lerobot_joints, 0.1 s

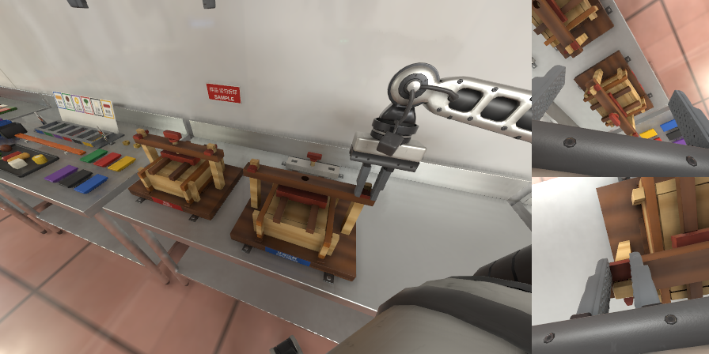R joints 92 93 -84 125 -73 99 -100, 273 -351 197, -16 15 -98, 71 71 0, 21. L joints 152 -14 -136 42 -10 107 -139, 402 -38 504, 0 0 -100, 0 100 0, 110. Torso joints 409. Base. Head -25 42. Camera 116 -35 489, 67 -32 -67, -42 -91 0
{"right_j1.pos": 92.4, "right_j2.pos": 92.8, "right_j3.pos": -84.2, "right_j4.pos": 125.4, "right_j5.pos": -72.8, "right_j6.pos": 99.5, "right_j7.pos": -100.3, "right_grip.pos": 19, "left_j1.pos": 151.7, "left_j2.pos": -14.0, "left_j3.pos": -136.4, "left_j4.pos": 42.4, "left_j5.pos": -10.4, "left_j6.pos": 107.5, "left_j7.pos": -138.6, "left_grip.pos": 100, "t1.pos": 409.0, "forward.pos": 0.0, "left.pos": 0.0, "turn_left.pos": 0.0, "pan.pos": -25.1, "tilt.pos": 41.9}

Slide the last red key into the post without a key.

{"right_j1.pos": 92.5, "right_j2.pos": 93.8, "right_j3.pos": -83.8, "right_j4.pos": 128.7, "right_j5.pos": -73.9, "right_j6.pos": 98.7, "right_j7.pos": -98.3, "right_grip.pos": 0, "left_j1.pos": 151.7, "left_j2.pos": -14.0, "left_j3.pos": -136.4, "left_j4.pos": 42.4, "left_j5.pos": -10.4, "left_j6.pos": 107.5, "left_j7.pos": -138.6, "left_grip.pos": 100, "t1.pos": 408.9, "forward.pos": -0.1, "left.pos": 0.0, "turn_left.pos": 0.0, "pan.pos": -25.1, "tilt.pos": 41.9}
